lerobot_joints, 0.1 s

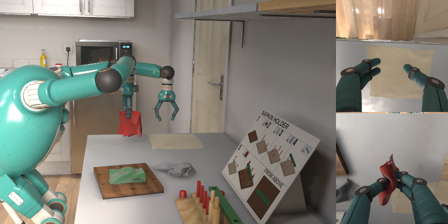R joints 123 67 -69 115 107 -96 -14, 445 -129 170, 1 0 -100, -3 100 0, 0, tips 0 -8 146, 12 6 147, -12 7 147. L joints 127 36 -91 49 -73 88 37, 660 87 99, 0 1 -100, 100 -4 0, 50, tips 0 34 145, 12 -33 147, -12 -33 147. Torso joints 358. Base. Camera 305 -1797 559, 19 96 -22, 98 -18 3
{"right_j1.pos": 123.2, "right_j2.pos": 66.9, "right_j3.pos": -68.9, "right_j4.pos": 114.8, "right_j5.pos": 107.4, "right_j6.pos": -96.0, "right_j7.pos": -14.3, "right_grip.pos": 0, "right_thumb_x.pos": 0.0, "right_thumb_y.pos": -8.2, "right_thumb_z.pos": 145.7, "right_index_x.pos": 11.5, "right_index_y.pos": 6.3, "right_index_z.pos": 146.5, "right_middle_x.pos": -11.5, "right_middle_y.pos": 6.8, "right_middle_z.pos": 146.8, "left_j1.pos": 126.8, "left_j2.pos": 35.9, "left_j3.pos": -91.0, "left_j4.pos": 48.9, "left_j5.pos": -73.4, "left_j6.pos": 88.0, "left_j7.pos": 37.1, "left_grip.pos": 40, "left_thumb_x.pos": 0.0, "left_thumb_y.pos": 34.1, "left_thumb_z.pos": 145.4, "left_index_x.pos": 11.5, "left_index_y.pos": -32.8, "left_index_z.pos": 146.9, "left_middle_x.pos": -11.5, "left_middle_y.pos": -33.2, "left_middle_z.pos": 146.7, "t1.pos": 357.8, "forward.pos": 0.0, "left.pos": 0.0, "turn_left.pos": 0.0}

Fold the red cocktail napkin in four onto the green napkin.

{"right_j1.pos": 120.9, "right_j2.pos": 74.9, "right_j3.pos": -67.0, "right_j4.pos": 117.4, "right_j5.pos": 108.5, "right_j6.pos": -97.5, "right_j7.pos": -20.1, "right_grip.pos": 0, "right_thumb_x.pos": 0.0, "right_thumb_y.pos": 9.2, "right_thumb_z.pos": 136.5, "right_index_x.pos": 11.5, "right_index_y.pos": -6.2, "right_index_z.pos": 140.7, "right_middle_x.pos": -11.5, "right_middle_y.pos": -7.5, "right_middle_z.pos": 140.3, "left_j1.pos": 126.8, "left_j2.pos": 36.0, "left_j3.pos": -91.0, "left_j4.pos": 49.0, "left_j5.pos": -73.4, "left_j6.pos": 88.0, "left_j7.pos": 37.1, "left_grip.pos": 40, "left_thumb_x.pos": 0.0, "left_thumb_y.pos": 33.9, "left_thumb_z.pos": 145.4, "left_index_x.pos": 11.5, "left_index_y.pos": -32.9, "left_index_z.pos": 146.8, "left_middle_x.pos": -11.5, "left_middle_y.pos": -33.5, "left_middle_z.pos": 147.0, "t1.pos": 357.7, "forward.pos": 0.0, "left.pos": 0.0, "turn_left.pos": 0.0}
